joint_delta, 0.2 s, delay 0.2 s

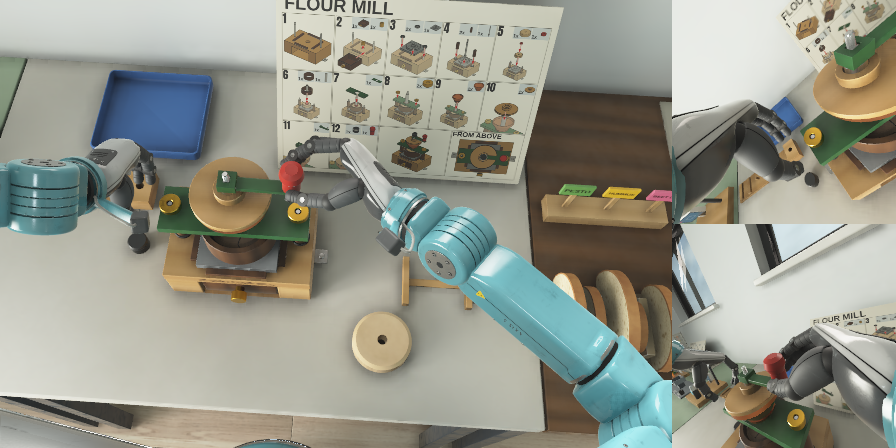R joints 42 51 -54 113 -111 16 -126, 474 -64 254, 0 91 -42, 97 11 24, 24, tips 15 27 125, 24 65 126, 6 65 126. L joints 106 41 -119 120 48 -63 95, 471 154 184, -1 -3 -100, -100 0 1, 44, tips 15 -17 124, 24 -76 125, 6 -76 125. Torso joints 406. Base. Camera 111 -128 918, 42 1 -91, 6 -100 2

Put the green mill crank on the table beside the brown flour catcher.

R500500498498503498497498t500502499i500498500m500500500 L587417567478651435482501t500500500i500500500m500500500 T501 B500500500
